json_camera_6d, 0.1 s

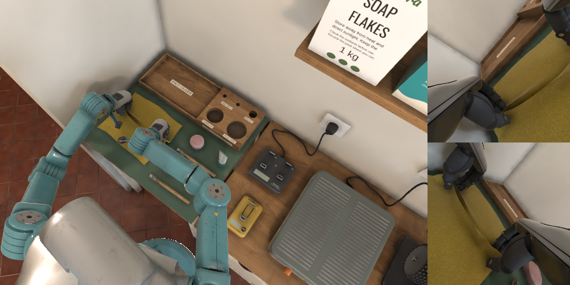R -198 -18 1180, 2 41 91, 35 -86 38, 15, tips 16 25 125, 22 56 126, 4 54 125. L -348 -131 1222, -14 32 94, -49 80 -35, 11, tips 14 -28 125, 21 -56 126, 4 -51 126. Base. Camera 1106, 3 -38 -92
{"right": {"position": [-0.198, -0.018, 1.180], "rotation": [-0.936, -0.314, 0.156, 0.351, -0.857, 0.378], "gripper": 0.015, "thumb": [0.016, 0.025, 0.125], "index": [0.022, 0.056, 0.126], "middle": [0.004, 0.054, 0.125]}, "left": {"position": [-0.348, -0.131, 1.222], "rotation": [0.859, 0.510, -0.050, -0.494, 0.797, -0.348], "gripper": 0.011, "thumb": [0.014, -0.028, 0.125], "index": [0.021, -0.056, 0.126], "middle": [0.004, -0.051, 0.126]}, "base": [0.000, 0.000, 0.000]}

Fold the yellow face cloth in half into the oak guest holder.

{"right": {"position": [-0.196, -0.017, 1.184], "rotation": [-0.935, -0.314, 0.165, 0.354, -0.854, 0.380], "gripper": 0.000, "thumb": [0.015, 0.027, 0.124], "index": [0.021, 0.050, 0.125], "middle": [0.004, 0.049, 0.125]}, "left": {"position": [-0.347, -0.129, 1.226], "rotation": [0.857, 0.513, -0.055, -0.496, 0.792, -0.356], "gripper": 0.000, "thumb": [0.016, -0.031, 0.124], "index": [0.021, -0.050, 0.125], "middle": [0.004, -0.047, 0.125]}, "base": [0.000, 0.000, 0.000]}
